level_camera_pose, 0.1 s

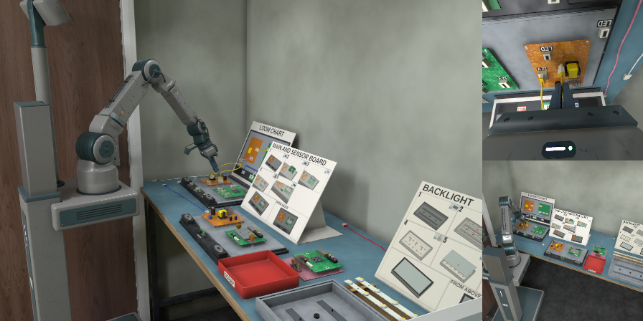R -119 525 2059, 38 91 18, -42 0 91, 2. Base. Camera 1431, 0 23 97, 100 0 0
R470631765538591518458500591002 B500500500

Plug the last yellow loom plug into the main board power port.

R465626761532594514455501589000
